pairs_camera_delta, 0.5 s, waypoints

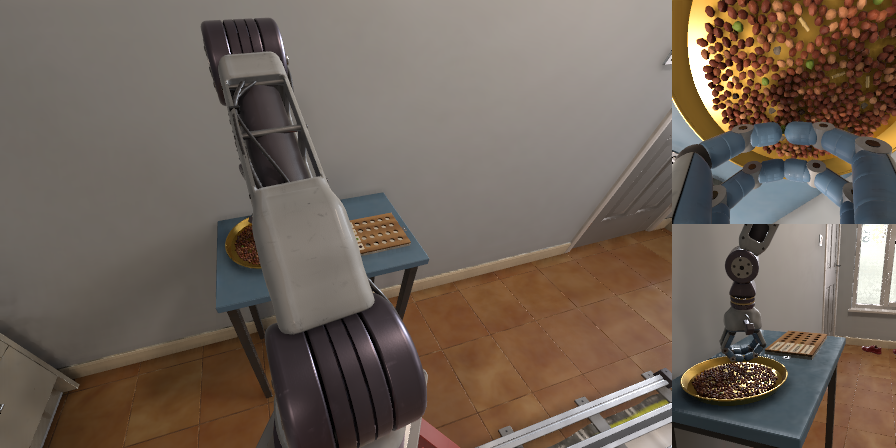R -184 12 980, 10 62 78, -84 -37 40, 2, tips 18 -9 130, 18 9 130, -18 6 131, -18 -6 131. Head -69 42. Camera 707, 0 -75 -66

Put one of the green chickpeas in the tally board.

position x=+203 y=-3 z=-2 rotation rx=+0.0 ry=-0.1 rz=-0.6 grip=-2 thumb thumb_x=+0 thumb_y=+3 thumb_z=-1 index index_x=+0 index_y=-5 index_z=-2 middle middle_x=+0 middle_y=-7 middle_z=-4 ring ring_x=+0 ring_y=+7 ring_z=-4
